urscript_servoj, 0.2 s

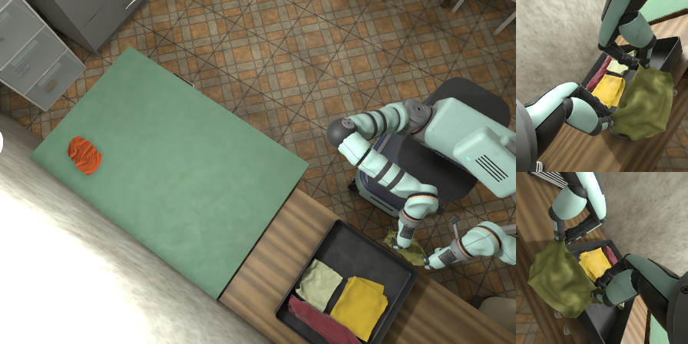R joints 135 66 -76 122 106 -91 99, 547 -52 143, 6 2 -100, 94 32 6, 0, tips 12 28 103, 17 36 103, 4 36 104. L joints 141 66 -84 121 107 -87 100, 546 50 143, 5 -2 -100, -96 29 -5, 0, tips 13 -27 103, 18 -38 104, 4 -35 103. Torso joints 39. Base. Camera 833 -372 1245, -20 -15 -97, -57 82 -1
servoj([2.3575, 1.1513, -1.3339, 2.1210, 1.8565, -1.5842, 1.7206]) # right
rq_move(255) # right
set_thumb([0.012, 0.028, 0.103]) # right
set_index([0.017, 0.036, 0.103]) # right
set_middle([0.004, 0.036, 0.104]) # right
servoj([2.4664, 1.1461, -1.4616, 2.1149, 1.8641, -1.5179, 1.7463]) # left
rq_move(255) # left
set_thumb([0.013, -0.027, 0.103]) # left
set_index([0.018, -0.038, 0.104]) # left
set_middle([0.004, -0.035, 0.103]) # left
set_torso([0.039])
set_base([0.000, 0.000, 0.0000])

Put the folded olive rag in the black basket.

servoj([2.3435, 1.1603, -1.3433, 2.1675, 1.8339, -1.5796, 1.7564]) # right
set_thumb([0.017, 0.059, 0.088]) # right
set_index([0.014, 0.018, 0.091]) # right
set_middle([0.005, 0.027, 0.098]) # right
servoj([2.4559, 1.1420, -1.4715, 2.1587, 1.8331, -1.5132, 1.7938]) # left
set_thumb([0.017, -0.058, 0.089]) # left
set_index([0.014, -0.017, 0.091]) # left
set_middle([0.005, -0.028, 0.098]) # left
